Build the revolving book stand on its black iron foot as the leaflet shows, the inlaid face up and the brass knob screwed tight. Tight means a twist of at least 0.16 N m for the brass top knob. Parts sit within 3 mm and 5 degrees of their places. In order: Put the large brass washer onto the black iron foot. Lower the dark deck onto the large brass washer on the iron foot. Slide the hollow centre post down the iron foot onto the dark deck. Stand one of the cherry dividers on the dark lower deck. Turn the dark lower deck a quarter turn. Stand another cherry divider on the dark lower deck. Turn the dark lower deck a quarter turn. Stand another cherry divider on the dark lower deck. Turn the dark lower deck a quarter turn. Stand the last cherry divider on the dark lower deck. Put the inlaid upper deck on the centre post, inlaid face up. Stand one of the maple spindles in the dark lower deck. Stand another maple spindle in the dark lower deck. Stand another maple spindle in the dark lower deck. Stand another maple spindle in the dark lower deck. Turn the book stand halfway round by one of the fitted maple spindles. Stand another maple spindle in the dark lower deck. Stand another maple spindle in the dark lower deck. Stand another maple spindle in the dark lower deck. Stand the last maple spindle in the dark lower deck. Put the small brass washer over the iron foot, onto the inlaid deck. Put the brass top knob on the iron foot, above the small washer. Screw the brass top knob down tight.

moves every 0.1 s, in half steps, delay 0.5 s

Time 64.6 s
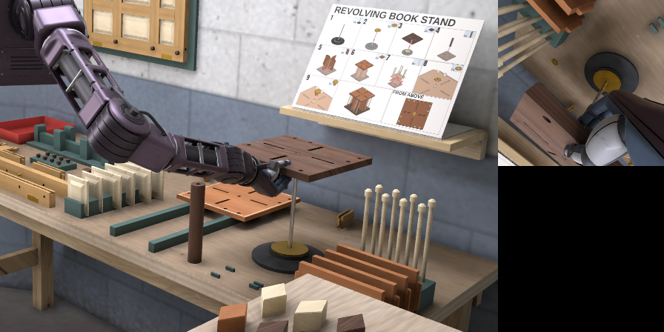C516 R528614641557473577516596522011t514525604i517548603m503549604r490548602l477552591e449579566

R501508514
R501510514t502528489i500488495m501489494
R501508514
hold
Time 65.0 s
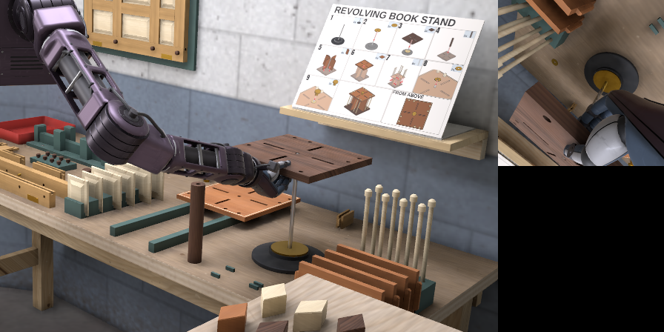C516 R528614641557472577517596522011t514525604i517548603m503548604r490547602l477552591e448581566

hold
R501498512i498488495r500498499
R501498512500500500500
hold
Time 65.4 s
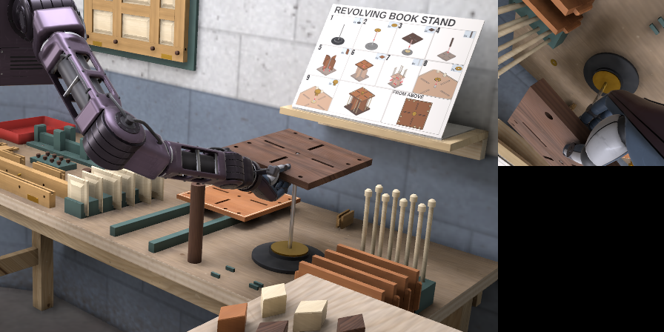C516 R528616641557472577517596523010t515524604i518548603m503547603r490545602l477552591e446584568

hold
R501492510
R503486510
R503486508
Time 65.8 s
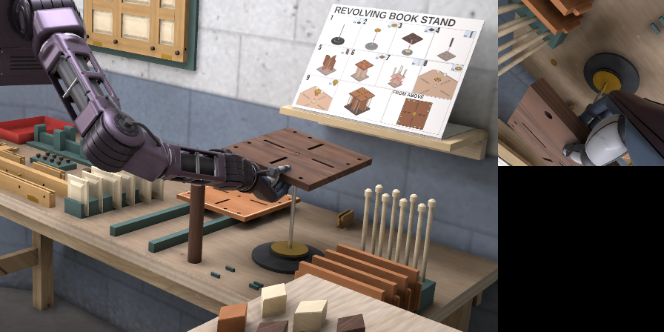C516 R528617641558471577517596523010t516524604i517547603m503546603r490545602l477552591e446584568

R503486508
hold
R501492508t500528489i500487494m502489494r500496498
R500494506
